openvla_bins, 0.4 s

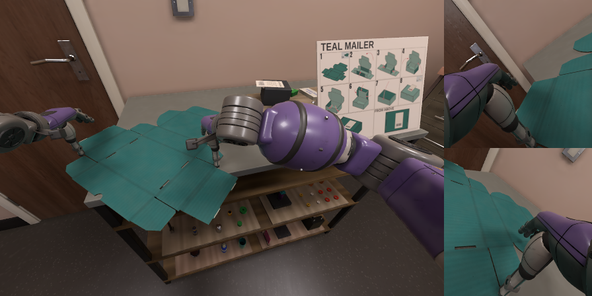R -33 -5 478, -8 60 80, -31 -78 55, 96, tips 15 -14 122, 21 106 124, 4 106 125, -13 107 122. L -421 -39 504, -7 45 89, 17 89 -43, 96, tips 13 12 123, 21 -106 124, 4 -106 125, -13 -107 122. Base. Head -14 40. Camera 1169, 0 -77 -64

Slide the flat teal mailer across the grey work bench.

113 162 92 116 131 125 255 130 129 128 128 128 128 128 128 128 128 128 128 134 111 146 134 128 129 255 129 129 128 128 128 128 128 128 128 128 128 128 128 128 128 128 128
